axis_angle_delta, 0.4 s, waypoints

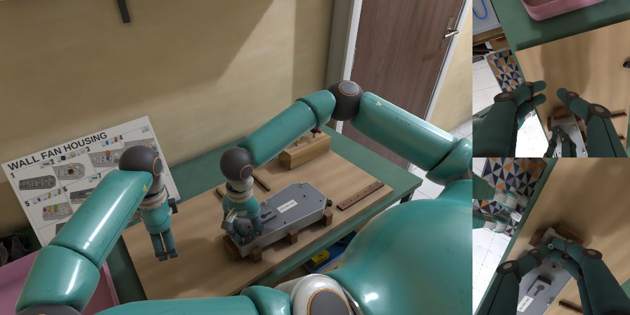R 388 155 107, 1 -1 -100, 82 57 0, 2, tips 0 -11 145, 12 9 147, -12 5 146. L 415 337 174, 0 0 -100, 95 -30 0, 16, tips 0 17 146, 12 -16 147, -12 -15 146. Base. Camera -51 397 736, 70 -38 -60, -53 -85 -7

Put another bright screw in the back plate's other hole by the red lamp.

right position: 0.0 0.0 0.4; gripper: 1.4; thumb: 0.0 -0.5 0.0; index: 0.0 0.6 0.0; middle: 0.0 0.9 0.0
left gripper: 1.7; thumb: 0.0 0.0 0.0; index: 0.0 0.0 0.0; middle: 0.0 -0.1 0.0
base: 0.0 0.0 0.0
